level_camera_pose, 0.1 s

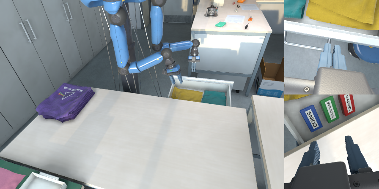R 189 783 1088, 33 93 -17, 82 -37 -43, 48. L 375 889 1392, -8 89 -45, -95 7 30, 5. Base. Camera 1713, -5 63 78, 100 8 0
R547696522533593483582463457048 L594722598492589455405507530005 B500500500

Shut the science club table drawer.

R545693514533593481580462454051 L594726602486584448405504531008
